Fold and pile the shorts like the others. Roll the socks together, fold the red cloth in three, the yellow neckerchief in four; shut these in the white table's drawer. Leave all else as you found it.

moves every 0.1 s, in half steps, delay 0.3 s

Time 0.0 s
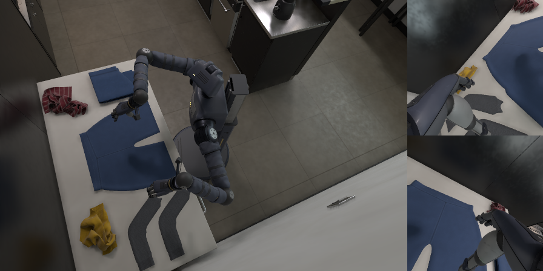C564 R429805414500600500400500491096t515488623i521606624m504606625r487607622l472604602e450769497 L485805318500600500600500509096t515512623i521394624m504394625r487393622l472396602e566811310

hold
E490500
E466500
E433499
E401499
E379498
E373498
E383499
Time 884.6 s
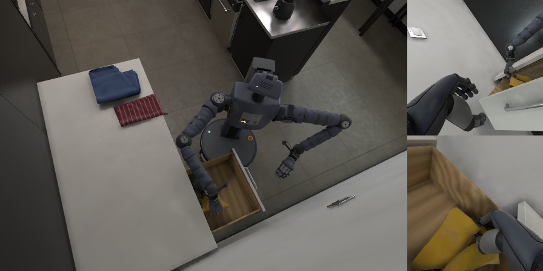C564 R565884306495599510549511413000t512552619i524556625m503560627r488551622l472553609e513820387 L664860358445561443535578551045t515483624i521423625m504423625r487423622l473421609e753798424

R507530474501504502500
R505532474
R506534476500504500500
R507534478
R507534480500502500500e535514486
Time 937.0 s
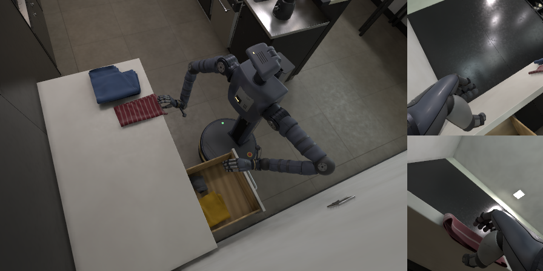C564 R467869478409491461508400504066t515507625i521587626m504587625r488588622l472589609e526833538 L574825359421561500561578511045t515483624i521423625m504423625r487423622l473421609e683763340

R504490502t500509500i500496500r500498500
R507488503t500501500i500498500m500497500r500497500l500498500
R511488505t500506500i500496500r500493500l500494500e506494516
R511488505t500499500i500498500m500497500r500497500l500497500
R507488503t500505500i500498500m500499500r500495500l500496500
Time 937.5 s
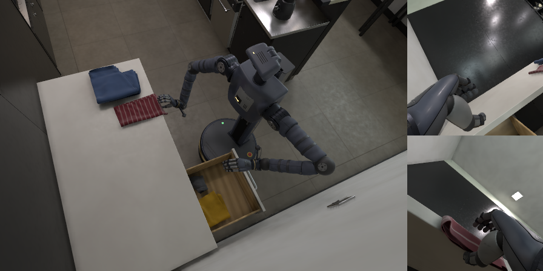C564 R468866479409488461511401505056t515513625i521583626m504584625r488585622l472587609e525833538 L574826358421561500561578511045t515483624i521423625m504423625r487423622l473421609e683763340

R506488502500500500500t500508499i500497500m500499500l500497500
R504490502502500496500t500509499i500496500m500498500r500496500
R502490501502500496500t501510499i500496500m500497500r500497500l500497500
R502492501502500496500t500497500i500499500m500497500r500501500l500501500
R502494501502500496500t500496501i500499500m500496500r500500499l500500499
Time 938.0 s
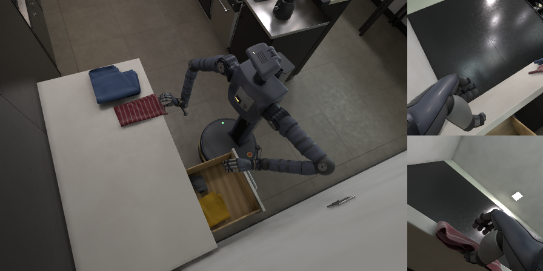C564 R470864479409489461510401504050t515517624i521580626m504582625r488579622l473580609e526831541 L574826358421561500561578511045t515483624i521423625m504423625r487423622l473421609e683763340

R500494500502500494500r500500499l500500499
R500494500502500494500t500501500i500498500m500497500r500498500l500498500
R500494500502500494500t500506499i500496499r500494501l500494500
R500496500502500494500t500502500i500497500m500497500r500498501l500498501
R500496500502500494500t500507499i500496499r500495500l500495500
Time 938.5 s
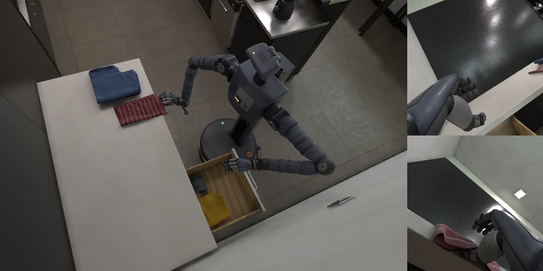C564 R470862480408494461506400502045t515517625i521577626m504577625r488577621l473579609e525828544 L574826358421561500561578511045t515483624i521423625m504423625r487423622l473421609e683763340

R500496500502500494500t500499500i500499500r500501500l500501500
Rt500499500
R500498500501500498500r500501500l500502500
hold
hold
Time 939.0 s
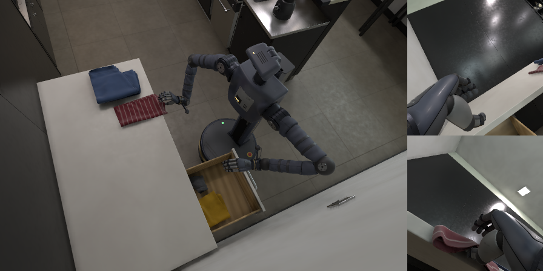C564 R470861480408499461501400500036t515522624i521572625m504574625r488573622l473575609e525825546 L574825359421561500561579511045t515483624i521423625m504423625r487423622l473421609e683763340

hold
R498502499501500498500t500503500m500499500r500495500l500494500
Rt501511498i500495499m500497499
R500502500501500498500t500502500i500499500m500499500
R499502502502500496500t501513497i500493499m500496499r500498500l500498500
Rt499499501i500499501m500498501
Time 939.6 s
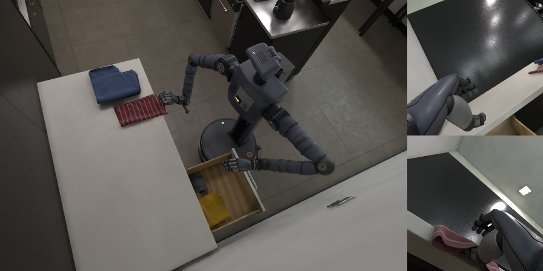C564 R470861479408501461499400500036t515522624i521573625m504573625r488571622l472573609e525825547 L574825358421561500561579511045t515483624i521423625m504423625r487423622l473421609e683763340

R500502500501500498500t500502500i500499500m500499500r500498500l500499500
R501504498502500496500t501513496i500493498m500495499r500497500l500497500
Rt500501501i500496500m500495500r500497500l500497500
R500502500502500496500i500499501
Rt499495503i500500502m500497501r500497500l500497500
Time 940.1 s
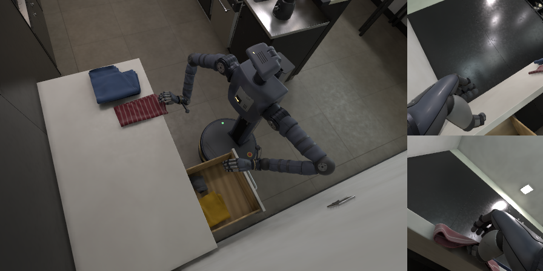C564 R470862479408504461497400499021t516532623i521567624m504569625r488567622l472569609e525824547 L574825358421561500561578511045t515483624i521423625m504423625r487423622l473421609e683763340

R500502500502500496500t500499500i500501500m500499500r500496500l500496500
R500504500502500496500t501512497i500493499m500496499r500495500l500495500
R500504500502500496500t500502500i500496500m500497500r500498500l500498500
R500502500502500496500t500506498i500496499m500498499r500498500l500498500
R500502500502500496500t501517494i500491497m500495498r500497500l500497500
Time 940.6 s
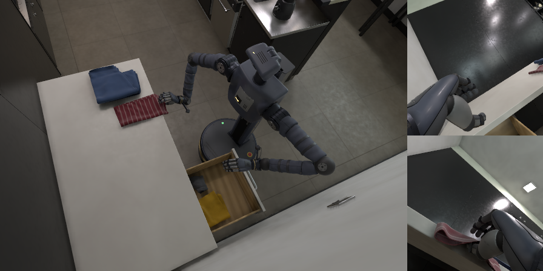C564 R470863479408507461494400497018t515532624i521564625m504564625r488562622l472564609e524823548 L574825358421561500561578511045t515483624i521423625m504423625r487423622l473421609e683763340

R500504500502500496500t499500501i500496500m500496500
R500504500502500496500t499496503i500500502
R500502500502500496500t499490502i500504501m500497501r500495500l500495500
R499502502502500494500t500494501m500496501r500495500l500495500
Rm500496500r500494500l500495500
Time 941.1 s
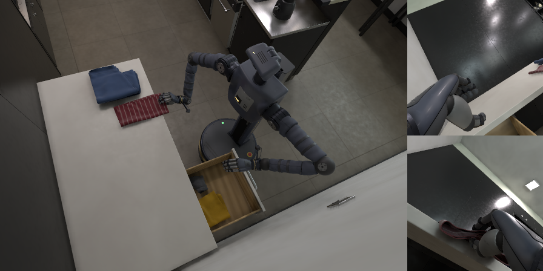C564 R470864479409510461490401496003t515540623i521557625m504558624r488558622l472560609e524823549 L574825358421561500561579511045t515483624i521423625m504423625r487423622l473421609e683763340

R500502500m500495500r500494500l500495500
R501502498501500498500m500495500r500494500l500495500
Rm500495500l501496500
Rm500495500
Rt502519494i499491497m500496497r500503499l500502500
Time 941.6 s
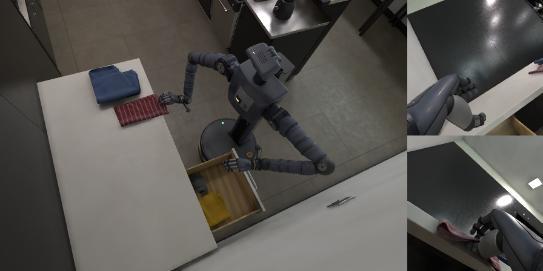C564 R470864479409513461488401495009t515533624i521562625m504552625r488550622l472552609e524822549 L574825359421561500561579511045t515483624i521423625m504423625r487423622l473421609e683763340

Rt504535484i499482493m501492494
Rt506543476i499478490m501488492r500502500
Ri499483492
hold
R500502500i501482492
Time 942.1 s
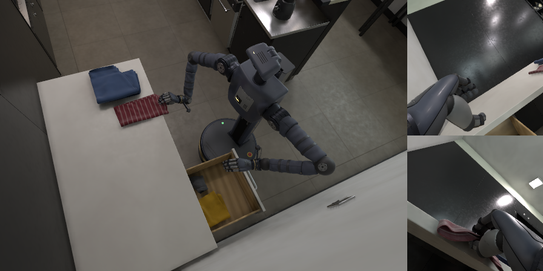C564 R470864479409514461487401495000t515539623i521555623m504553626r487551622l472552609e524822549 L574825358421561500561579511045t515483624i521423625m504423625r487423622l473421609e683763340

Rm498484492l500499500
hold
Rm499483491r500498499
hold
Rt506538477
Ri503482492r500498499
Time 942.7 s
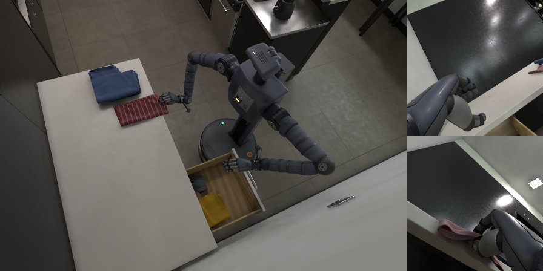C564 R470864479409514461487401494000t515539623i517555623m506554627r487551622l472551609e524822549 L574826358421561500561579511045t515483624i521423625m504423625r487423622l473421609e683763340

hold
R500500500l500499500
R498496499502500496500t506539477i500481491r501497500
R494488498503500493500i499481491
R491478496502500490500m503483491
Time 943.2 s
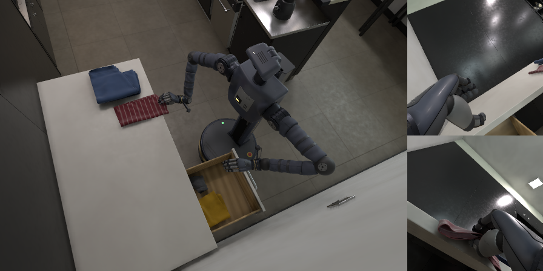C564 R470864479409514461487401494000t516540623i521555624m503554626r487551622l472551609e524822549 L574825358421561500561579511045t515483624i521423625m504423625r487423622l473421609e683763340

R488468493504500486500r500499499
R485460489506500485500i502479491m503484492
R485454489507500483500l500499500
R483452488508498482500i502478490r500499500
R481450488508498482500m503485492
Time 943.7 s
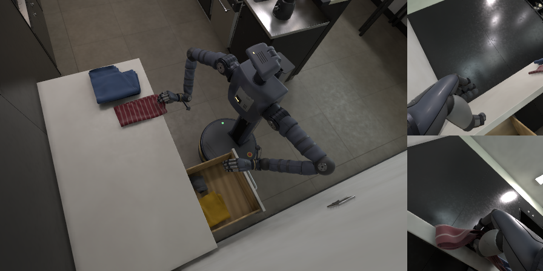C564 R468859478410523462479403491000t515540623i518557624m502551626r488548622l472550609e523816552 L574825359421561500561578511045t515483624i521423625m504423625r487423622l473421609e683763340

R479450487507498483500
R479450487507498483500t505538477
R478450486508500482500i502477489m503485492
R478450486508500482500
R478450484508498482500i501476489
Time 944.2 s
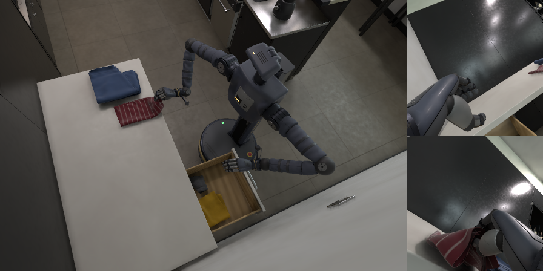C564 R463847475416540463464408484000t516542623i517558625m502550626r487547621l472549609e519802558 L574825358421561500561579511045t515483624i521423625m504423625r487423622l473421609e683763340

R478450484508498482500
R480450485508498482500
R480450485508496482500
R482452486507496483500
R484454487507496483500
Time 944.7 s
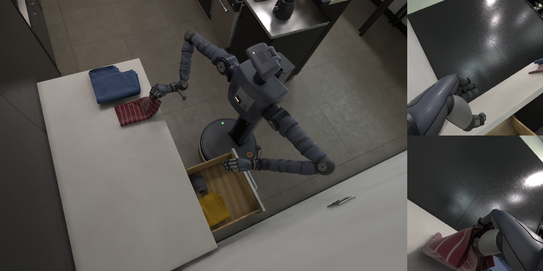C564 R457834471425556466449417477000t518542623i521558625m504550627r488547621l472549609e517787560 L574825358421561500561579511045t515483624i521423625m504423625r487423622l473421609e683763340

R485456485509496484500
R487454486509494484500
R489454485510494482500
R489456485510494482500
R490456483510494482500t503537477
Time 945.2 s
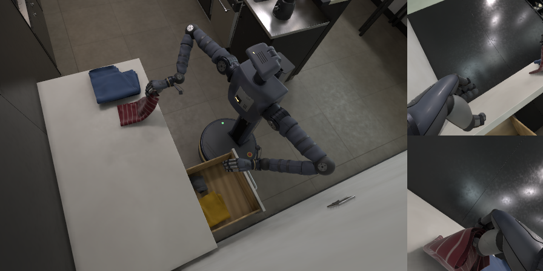C564 R453823467436570468438428469000t518542623i521558625m504550627r488547621l472549609e518777562 L574825359421561500561579511045t515483624i521423625m504423625r487423622l473421609e683763340

R490456483509494484500
R491456481509494484500
R493458480510494482500
R493460480510494482500
R496462479510494482500
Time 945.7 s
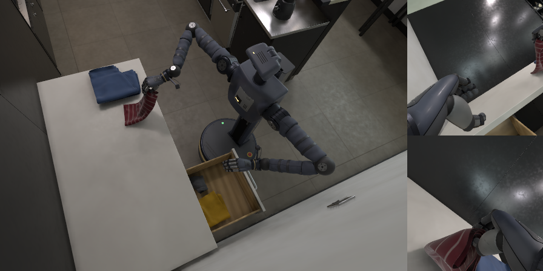C564 R451811463449581472430442460000t518542623i521558625m504550627r488547621l472549609e518774562 L574825359421561500561579511045t515483624i521423625m504423625r487423622l473421609e683763340

R497464477510494482500
R499464476510494482500
R501466477509492484500e465530455
R502472479509492489500e470520459
R503484488505496493500e482510475
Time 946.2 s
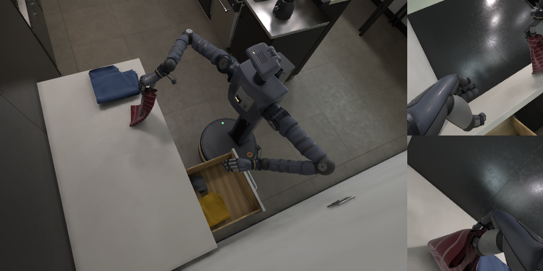C564 R450801457464591477424458451000t518542623i521558625m504550627r488547621l472549609e512784557 L574825359421561500561578511045t515483624i521423625m504423625r487423622l473421609e683763340

Re493502491
hold
hold
hold
R505488489504498495500
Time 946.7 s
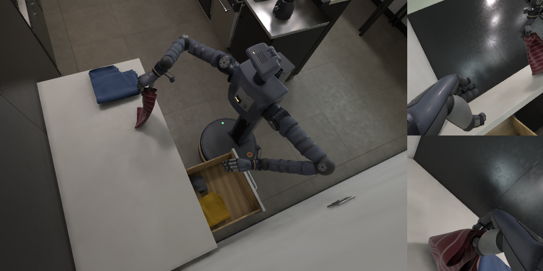C564 R451797454472594481423466447000t518542623i521558625m504550627r488547621l472549609e506789548 L574826359421561500561578511045t515483624i521423625m504423625r487423622l473421609e683763340

R509478480508494491500
R514472473510490487500m501484491
R519472471510488487500
R528472471509486489500
R535472469511484489500
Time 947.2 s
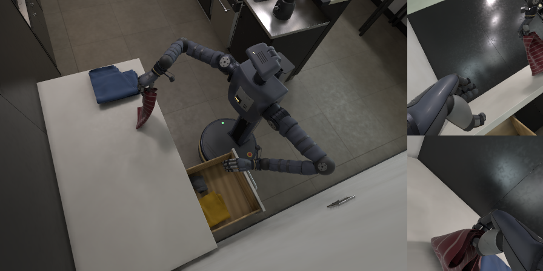C564 R452794451477596483423471443000t518542623i521558625m504550627r488547621l472549609e503790544 L574825359421561500561578511045t515483624i521423625m504423625r487423622l473421609e683763340

R537474468511482489500
R540476467509482489500
R543480466508482491500
R545480467508482492500
R546484468508482492500
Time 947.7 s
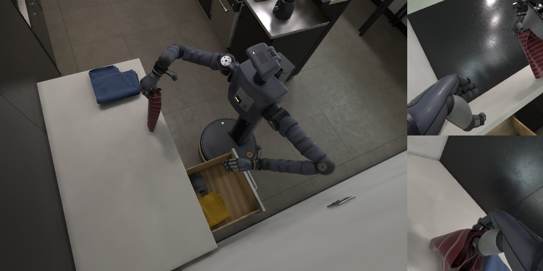C564 R461787443489599490429485431000t519542623i521558625m504550627r488547621l472549609e496789531 L574825358421561500561578511045t515483624i521423625m504423625r487423622l473421609e683763340

R546488469508484492500
R545492471507484494500
R545496471506486496500
R545498471503486497500
R544498473503486497500
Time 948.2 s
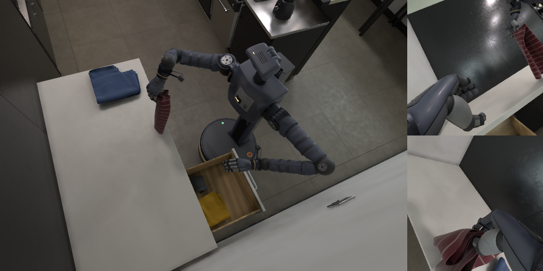C564 R474783434498600497442496419000t519542623i521558625m504550627r488547621l472549609e491787517 L574826358421561500561578511045t515483624i521423625m504423625r487423622l473421609e683763340

R546500474503486499500
R548500475503488499500
R548500475503488497500
R550500475503488497500e497490472
R550500475503488499500e497484477
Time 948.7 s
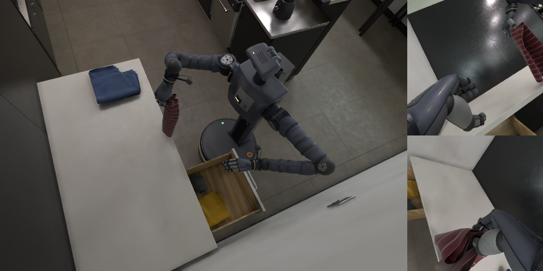C564 R485783428499600499451499413000t519543623i521558625m504550627r488547621l472549609e490786510 L574826358421561500561578511045t515483624i521423625m504423625r487423622l473421609e683763340

R551502476503488499500e497478481
R553502477503488497500e497482477
R553502477503488499500e498486473
R555504478503488499500e499494467
R557504479501488498500e500498463
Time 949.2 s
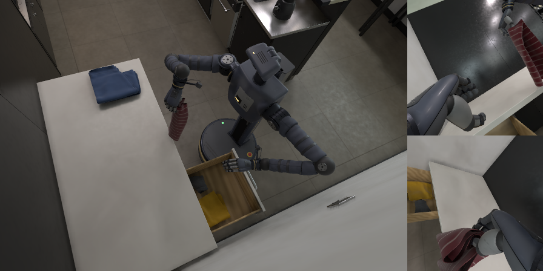C564 R499783421501600503461503408000t519543623i521558625m504550627r488547621l472549609e489783504 L574826358421561500561578511045t515483624i521423625m504423625r487423622l473421609e683764340

R556504480501490498500e500482474
R556502480501490498500e499474482
R550504484501490498500
R543506486500492500500
R533504490500494500500
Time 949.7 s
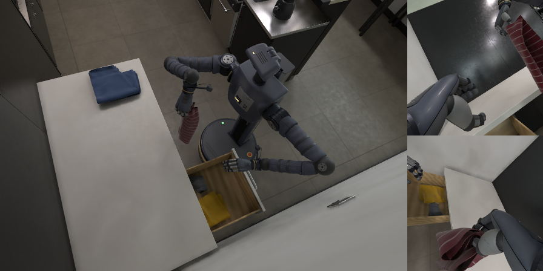C564 R513784415501600505471505405000t519543623i521558625m504550627r488547621l472549609e488780496 L574825358421561500561578511045t515483624i521423625m504423625r487423622l473421609e683763340

R522502494
R512500498
R504500500
hold
hold
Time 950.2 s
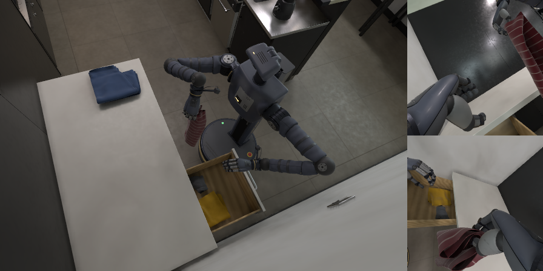C564 R523785413501600505476505403000t519543623i521558625m504550627r488547621l472549609e489778490 L574826358421561500561578511045t515483624i521423625m504423625r487423622l473421609e683763340

hold
hold
hold
hold
hold
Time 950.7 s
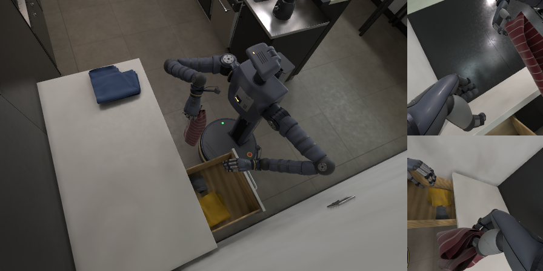C564 R523785412501600505476505403000t519543623i521558625m504550627r488547621l472549609e489778490 L574826358421561500561578511045t515483624i521423625m504423625r487423622l473421609e683763340

hold
hold
hold
hold
hold
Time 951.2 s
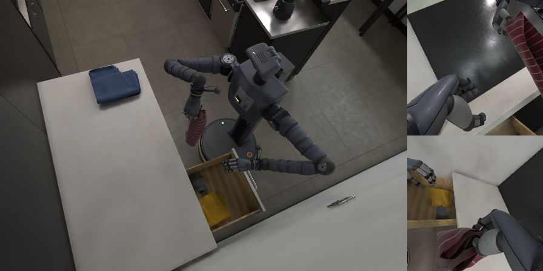C564 R523785412502600505476505403000t519543623i521558625m504550627r488547621l472549609e489778490 L574826358421561500561578511045t515483624i521423625m504423625r487423622l473421609e683763340

hold
hold
hold
hold
hold
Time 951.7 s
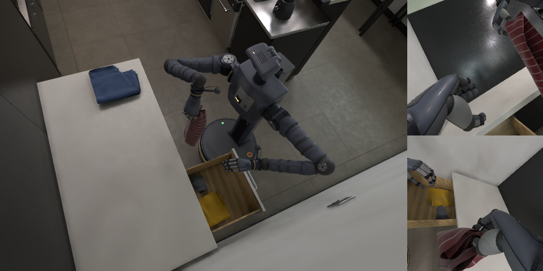C564 R523785412501600505476505403000t519543623i521558625m504550627r488547621l472549609e489778490 L574826358421561500561578511045t515483624i521423625m504423625r487423622l473421609e683763340

hold
hold
hold
hold
hold
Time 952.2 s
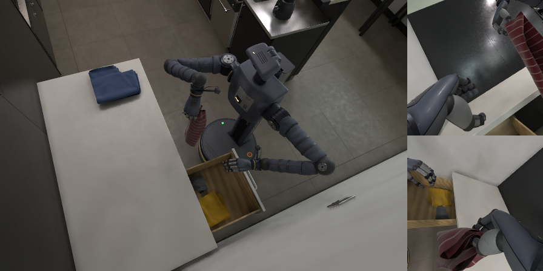C564 R523785412501600505476505403000t519543623i521558625m504550627r488547621l472549609e489778490 L574826358421561500561578511045t515483624i521423625m504423625r487423622l473421609e683763340

hold
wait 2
B500500503
B500500512
B500500526
R501500498500498500500 L503500499 B500500539
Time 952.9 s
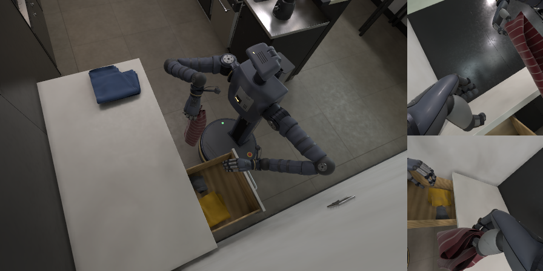C564 R523785412501600505476505403000t519543623i521558625m504550627r488547621l472549609e489778490 L574826358421561500561578511045t515483624i521423625m504423625r487423622l473421609e683763340

B500500550
R504498497 B500500560
L503500499 B500500568
B500500573
B500500576
